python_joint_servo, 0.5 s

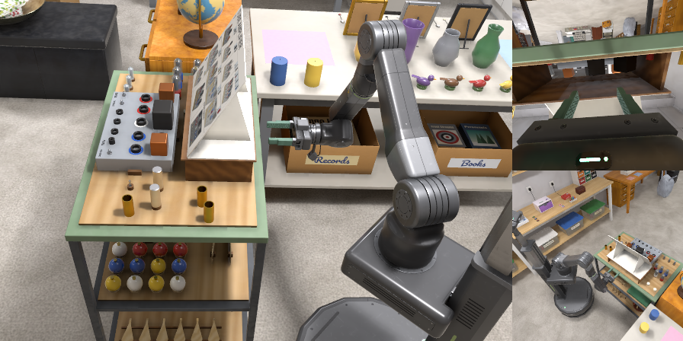R joints 33 65 87 101 84 28, 596 -71 68, 71 70 0, -70 71 0, 72. Torso joints 429. Base. Camera -156 945 1068, 45 -58 -68, -74 -67 7
arm.servo_j([0.572, 1.126, 1.518, 1.768, 1.467, 0.488])
arm.gripper.move(0.072)
torso.move(0.429)
base.move(0.000, 0.000, 0.000)

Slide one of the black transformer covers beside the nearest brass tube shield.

arm.servo_j([0.521, 1.126, 1.498, 1.809, 1.435, 0.496])
arm.gripper.move(0.075)
